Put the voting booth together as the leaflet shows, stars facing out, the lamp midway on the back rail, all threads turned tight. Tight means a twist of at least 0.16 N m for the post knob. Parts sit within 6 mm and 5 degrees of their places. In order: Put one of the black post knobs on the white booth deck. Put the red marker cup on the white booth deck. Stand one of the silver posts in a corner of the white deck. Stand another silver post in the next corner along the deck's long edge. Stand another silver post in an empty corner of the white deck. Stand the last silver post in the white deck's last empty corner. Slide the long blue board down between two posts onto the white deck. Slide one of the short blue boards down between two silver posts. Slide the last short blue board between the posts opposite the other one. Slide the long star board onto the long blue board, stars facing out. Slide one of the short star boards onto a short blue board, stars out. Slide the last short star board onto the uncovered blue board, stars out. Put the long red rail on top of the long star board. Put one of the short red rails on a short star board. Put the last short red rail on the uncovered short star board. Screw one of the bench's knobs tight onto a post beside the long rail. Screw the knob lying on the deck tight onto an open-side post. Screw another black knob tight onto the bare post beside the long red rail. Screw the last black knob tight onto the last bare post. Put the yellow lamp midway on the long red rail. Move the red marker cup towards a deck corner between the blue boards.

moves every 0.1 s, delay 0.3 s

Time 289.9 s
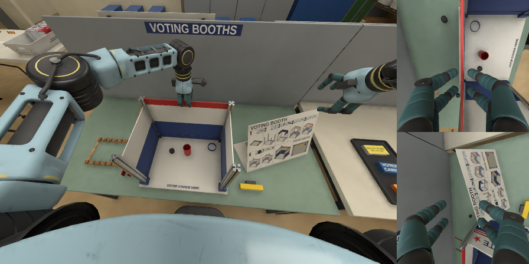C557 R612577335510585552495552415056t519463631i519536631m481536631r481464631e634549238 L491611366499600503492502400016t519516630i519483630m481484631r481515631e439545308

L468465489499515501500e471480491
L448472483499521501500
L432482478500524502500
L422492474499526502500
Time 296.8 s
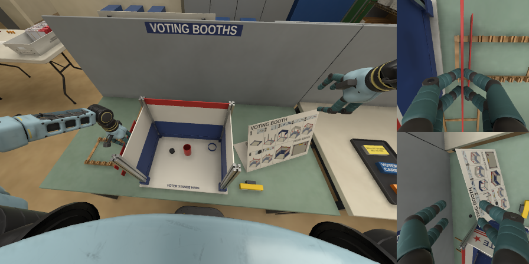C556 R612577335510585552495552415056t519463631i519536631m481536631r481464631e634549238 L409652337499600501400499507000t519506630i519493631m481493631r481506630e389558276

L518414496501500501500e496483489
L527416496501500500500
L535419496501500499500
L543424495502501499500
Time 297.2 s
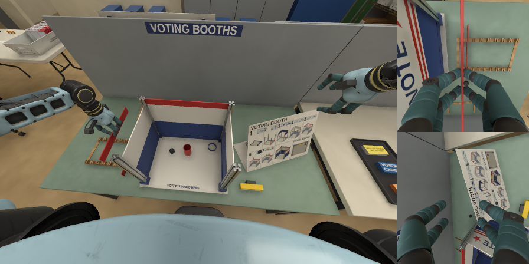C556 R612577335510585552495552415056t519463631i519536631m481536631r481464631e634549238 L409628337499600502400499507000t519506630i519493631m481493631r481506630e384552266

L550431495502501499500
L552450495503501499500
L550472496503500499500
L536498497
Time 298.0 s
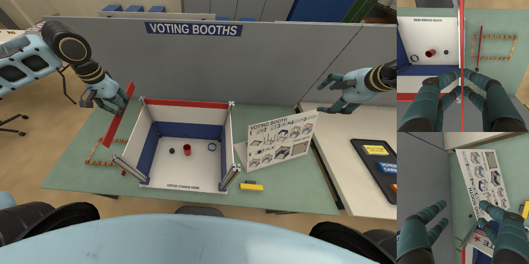C556 R612577335510585552495552415056t519463631i519536631m481536631r481464631e634549238 L435591335499600508400499507000t519505630i519492631m481493631r481506630e386543271

hold
hold
hold
L498505499501501498500
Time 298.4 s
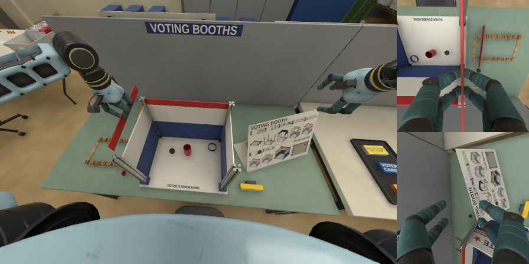C556 R612577335510585552495552415056t519463631i519536631m481536631r481464631e634549238 L436595335500600508400499507000t519506630i519492631m481493631r481506630e387544272

L497511498501501497500
L497515497502501497500
L498515497e497501494
L499511495
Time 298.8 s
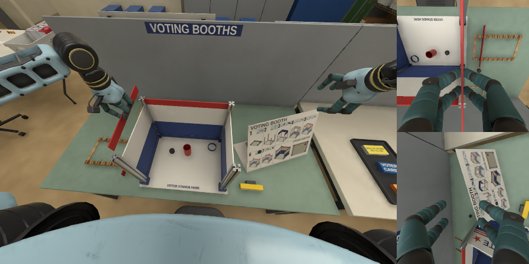C556 R612577335510585552495552415056t519463631i519536631m481536631r481464631e634549238 L435596335501600508400500508000t519506630i519493631m481493631r481506630e386544271

L500506494
L501502494
L501500495500499500500
L501500496
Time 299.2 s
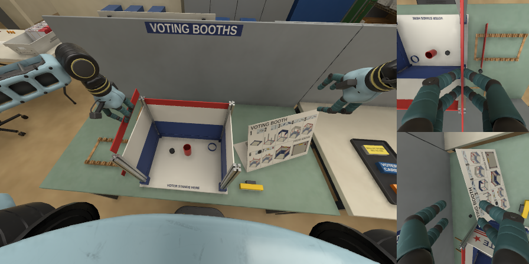C556 R612577335510585552495552415056t519463631i519536631m481536631r481464631e634549238 L435600334503599510400502509000t519506630i519493631m481493631r481506630e385545269

L501500497499498500500
L501500497
L501499497500498500500
L501499497
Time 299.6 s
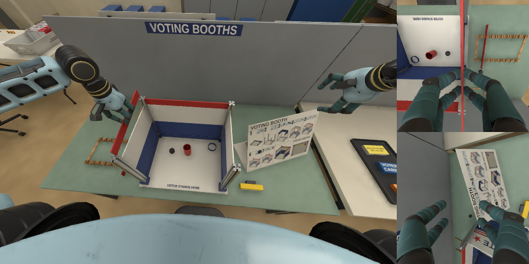C556 R612577335510585552495552415056t519463631i519536631m481536631r481464631e634549238 L435600333503599510400502508000t519506630i519493631m481493631r481506630e385545268

L500499497
L499500497500501500500
L498500496
L498502495498501500500
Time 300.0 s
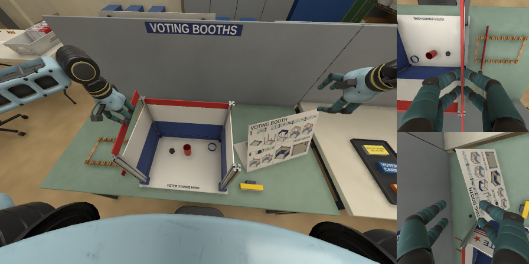C556 R612577335510585552495552415056t519463631i519536631m481536631r481464631e634549238 L436600332503600509400502506000t519506630i519493631m481493631r481506630e385545268

L498503495497501500500
L499505496496500500500
L500506498495500500500
L500507499495500500500
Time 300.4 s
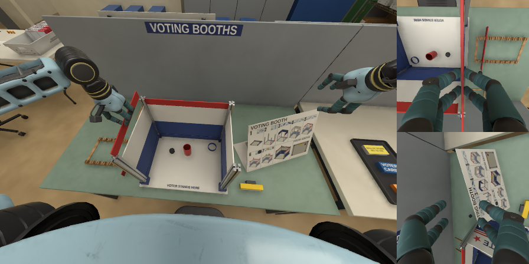C556 R612577335510585552495552415056t519463631i519536631m481536631r481464631e634549238 L435601331503600508400502507000t519506630i519493631m481493631r481506630e385545268

L500507501495500500500i500539466r500465473
L500505502
L500503503
L501501503
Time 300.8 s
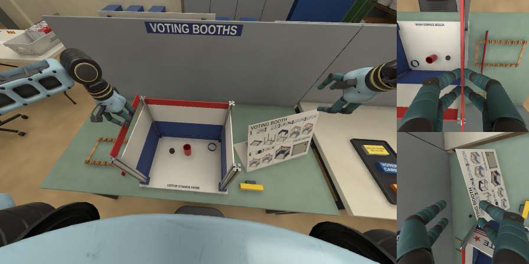C556 R612577335510585552495552415056t519463631i519536631m481536631r481464631e634549238 L435603331503600503400503507000t519506630i519493631m481493631r481506630e385545269

L501500502500501500500
L502499501
L502499501500502500500
hold
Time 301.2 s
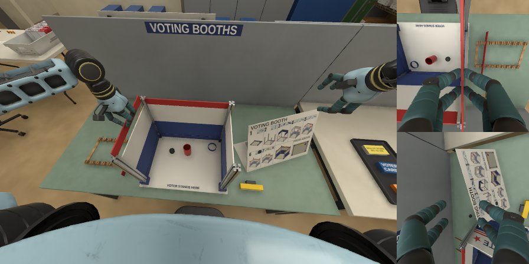C556 R612577335510585552495552415056t519463631i519536631m481536631r481464631e634549238 L435604332503600501400503507000t519506630i519493631m481493631r481506630e386545271

L501499501
L501499500500501500500
L501500500
L500501500500500500500t500475484
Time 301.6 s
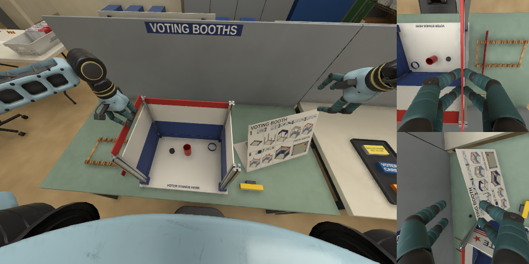C556 R612577335510585552495552415056t519463631i519536631m481536631r481464631e634549238 L436604333503600501400503509000t519506630i519493631m481493631r481506630e387545272

L499502500500499500500
L498504500
L499505499
hold
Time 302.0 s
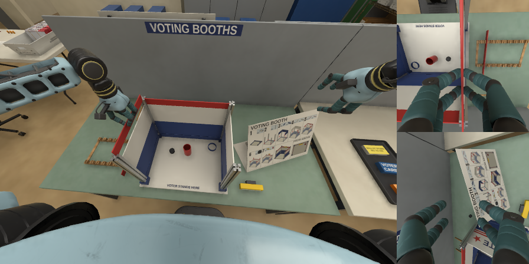C556 R612577335510585552495552415056t519463631i519536631m481536631r481464631e634549238 L436604333503600500400503509000t519506630i519493631m481493631r481506630e387545273

hold
hold
hold
hold
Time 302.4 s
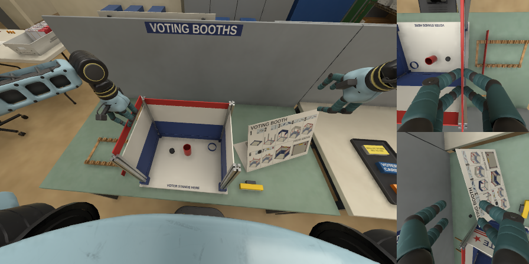C556 R612577335510585552495552415056t519463631i519536631m481536631r481464631e634549238 L436605333503600500400503508000t519506630i519493631m481493631r481506630e387545273

hold
L499500498
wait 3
L500506499500500501500
L500513499
L500516498
L499514498
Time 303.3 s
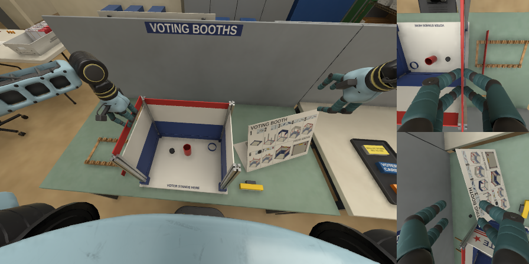C556 R612577335510585552495552415056t519463631i519536631m481536631r481464631e634549238 L436606333503600500400503508000t519506630i519493631m481493631r481506630e387545273

L499509498
Li500540465
L500501499
hold
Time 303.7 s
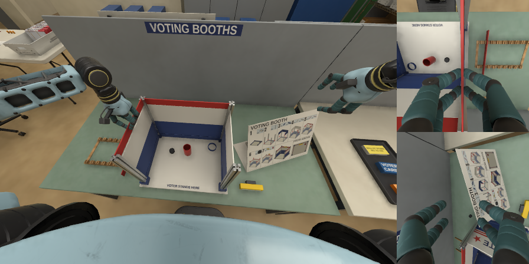C556 R612577335510585552495552415056t519463631i519536631m481536631r481464631e634549238 L436610333502600500400502508000t519506630i519493631m481493631r481506630e387546273

hold
hold
Lt500480489i500533476m500532478r500472482
Lt500493497i500513494m500512494r500490495
Lt500501500i500499500m500499500r500501500
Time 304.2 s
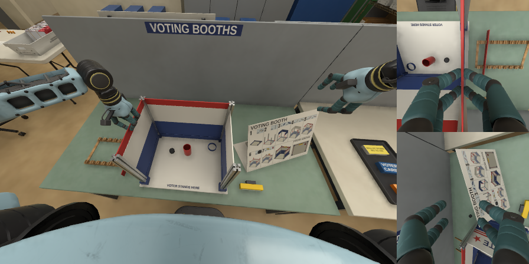C556 R612577335510585552495552415056t519463631i519536631m481536631r481464631e634549238 L436611333502600500400502508000t519506630i519493631m481493631r481506630e387547273

Lt500503500i500497500m500497500r500503500
Lt500505500i500495500m500495500r500505500
Lt500508500i500493499m500492499r500508500
Lt500507500
Lt500504500i500497500m500496500r500504500
L499497499m500499500
L499486499
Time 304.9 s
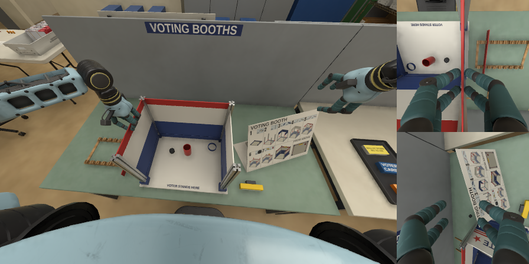C556 R612577335510585552495552415056t519463631i519536631m481536631r481464631e634549238 L436611333502600500400502508008t519512631i519488631m481488631r481512631e387547273

L498474499m500501500
L491465500
L479467501499500501500
L462490504
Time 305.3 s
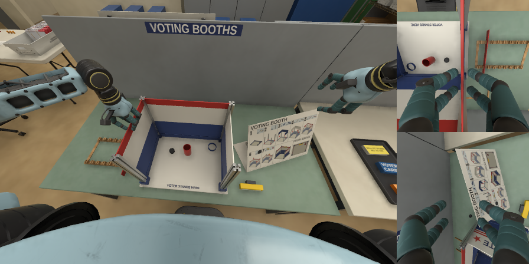C556 R612577335510585552495552415056t519463631i519536631m481536631r481464631e634549238 L436610333502600500400502508015t519516631i519484631m481484631r481515631e387546273

L448520505498500502500
L443547506e493511486
L445563506499499502500
L451572505
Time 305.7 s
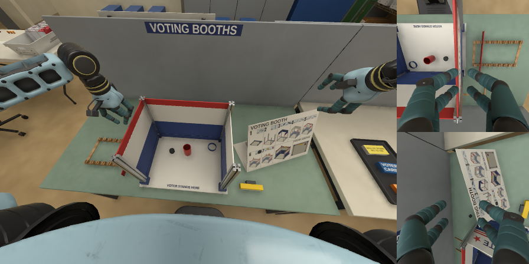C556 R612577335510585552495552415056t519463631i519536631m481536631r481464631e634549238 L432601333502600500400502508015t519516631i519485631m481484631r481515631e386545270

L458578504
L466581503
L472584502
L480586501e513518523
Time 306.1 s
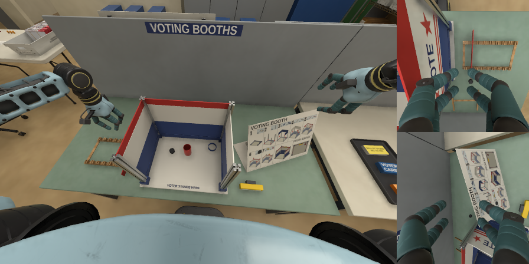C556 R612577335510585552495552415056t519463631i519536631m481536631r481464631e634549238 L414618336501600498400501508015t519516631i519485631m481485631r481515631e384549267

L486586500502500501500e517522527
L492582500e521525529
L497574499
L500561499502500500500
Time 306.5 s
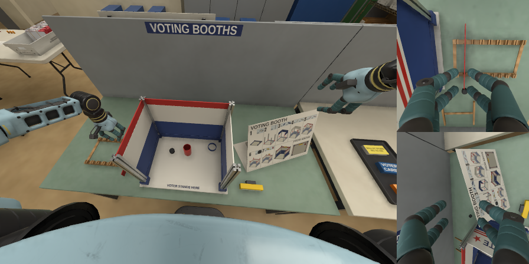C556 R612577335510585552495552415056t519463631i519536631m481536631r481464631e634549238 L404641337500600497400500507015t519516631i519485631m481485631r481515631e387555272

L502547498
L502530498
hold
hold
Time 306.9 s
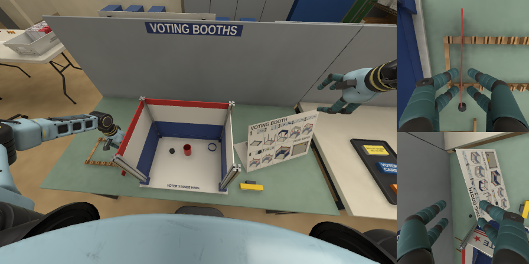C557 R612577335510585552495552415056t519463631i519536631m481536631r481464631e634549238 L402669337500600498400500507015t519516631i519485631m481485631r481515631e393564281

hold
L500500499501500500500
hold
hold
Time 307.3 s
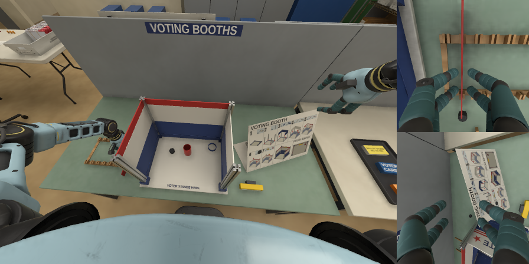C556 R612577335510585552495552415056t519463631i519536631m481536631r481464631e634549238 L402677337500600499400500507015t519516631i519485631m481485631r481515631e396568283

hold
L501508501501501499500
L502516503501501498500
L502522503
L501523502
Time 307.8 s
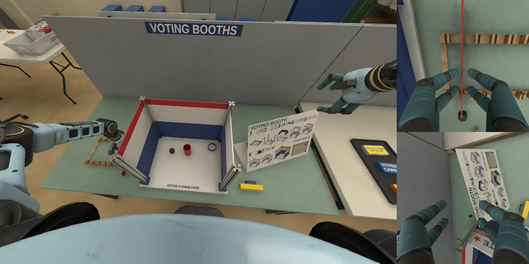C556 R612577335510585552495552415056t519463631i519536631m481536631r481464631e634549238 L402677337500600500400500507015t519516631i519485631m481485631r481515631e396568283

L500519500
L500515499
hold
hold
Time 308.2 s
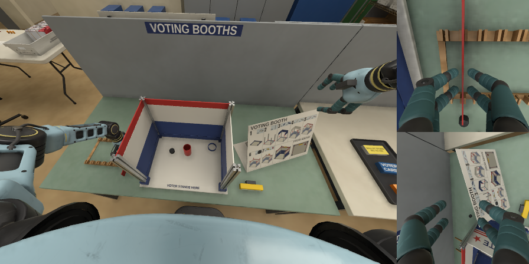C556 R612577335510585552495552415056t519463631i519536631m481536631r481464631e634549238 L402683338502600500400502508015t519516631i519485631m481485631r481515631e399573285

hold
hold
Lt500495500i500505500m500505500r500496500
hold
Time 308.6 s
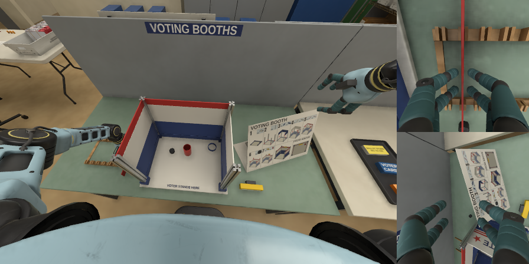C556 R612577335510585552495552415056t519463631i519536631m481536631r481464631e634549238 L402687338502600500400502508015t519516631i519485631m481485631r481515631e401576285

Lt500495500i500505500m500505500
Lt500495500i500505500m500505500r500496500
Lt500495500i500505500m500505500r500496500
Lt500495500i500505500m500505500r500496500
Lt500501500i500501500m500501500r500496501
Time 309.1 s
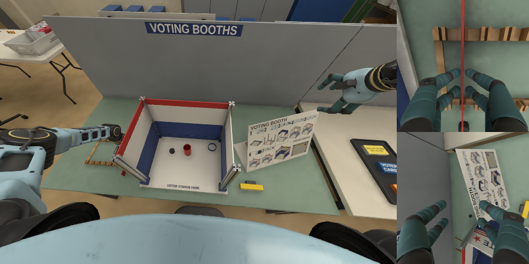C556 R612577335510585552495552415056t519463631i519536631m481536631r481464631e634549238 L402687338502600500400502508006t519511631i519489631m481489631r481512631e401576285

Lt500498499i500502499m500502499r500499500
Lt500488494i500518491m500518491r500485492
Lt500477487i500532479m500532479r500471480
Lt500472481i500540468m500539468r500463470
Lt500473482m500538469r500464472
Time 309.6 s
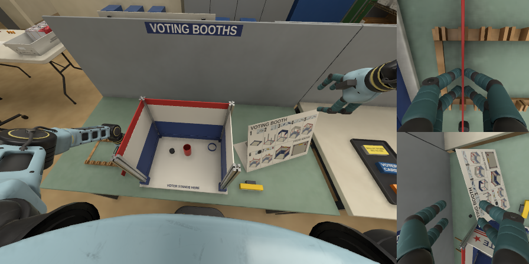C556 R612577335510585552495552415056t519463631i519536631m481536631r481464631e634549238 L402687338502600500400502508001t519509631i519491632m481491632r481509632e401576285

L500497499i500538469
L500483499t500474483
L499467500e485476495
L499451500500499500500e478466489
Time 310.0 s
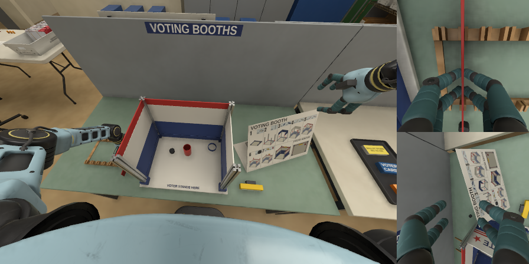C556 R612577335510585552495552415056t519463631i519536631m481536631r481464631e634549238 L402687338502600500400502508000t519506630i519493631m481493631r481507630e401576285

L499440499e476463486
L499429499499499500500e475462480
L498420500498499500500e476462474
L499414499498498501500
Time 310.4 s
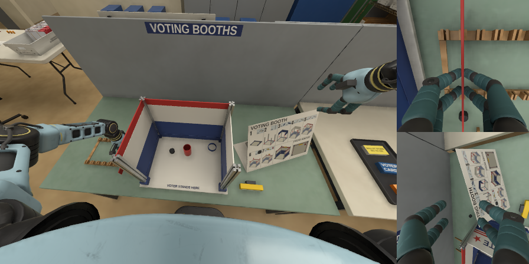C557 R612577335510585552495552415056t519463631i519536631m481536631r481464631e634549238 L402679339502600501400502508000t519506630i519493631m481493631r481507630e397570283

L502411498498498502500
L508411497498497502500
L514411495498497503500
L522413493498497503500
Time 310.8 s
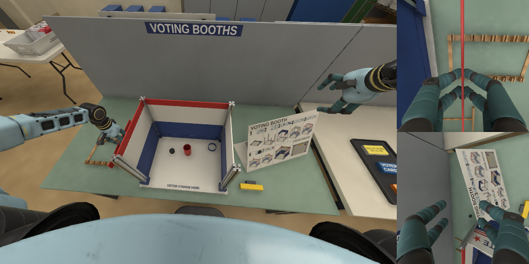C556 R612577335510585552495552415056t519463631i519536631m481536631r481464631e634549238 L402655339501600500400501507000t519506630i519493631m481494631r481507630e389558276

L530416490498497502500
L540421487499497502500e501482499
L548426485499496502500
L557432482499496502500
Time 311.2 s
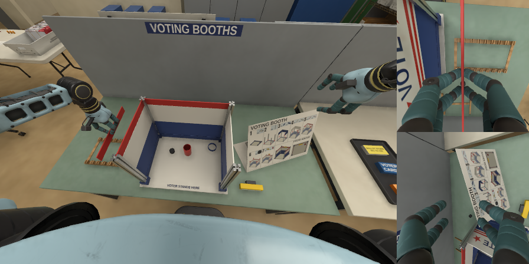C556 R612577335510585552495552415056t519463631i519536631m481536631r481464631e634549238 L407623338498600499400498503000t519506630i519493631m481494631r481507630e384551268

L563439480499495501500
L569446477500495501500
L573453476500495500500
L577460474501495500500e524473531
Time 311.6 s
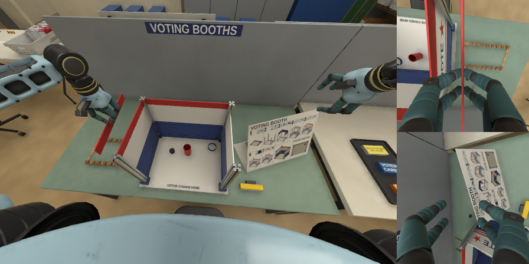C556 R612577335510585552495552415056t519463631i519536631m481536631r481464631e634549238 L422600333496600499400496499000t519506630i519493631m481494631r481507630e384546267

L580466474501495500500e530469534
L582472473501495499500
L584477472501495499500
L585483471501494498500
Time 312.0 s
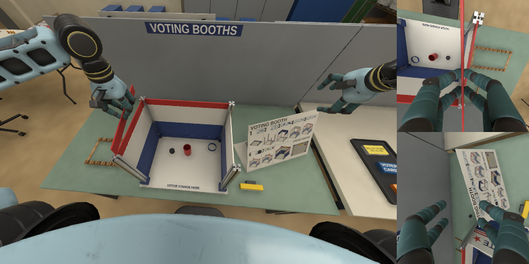C556 R612577335511585552495552415056t519463631i519536631m481536631r481464631e634549238 L445585326495600500400495493000t519506630i519493631m481494631r481507630e389539275

L586488471502494498500e555471535
L586493470502494497500e562473532
L586498470502494497500e568476529
L585504470502494497500e572482525
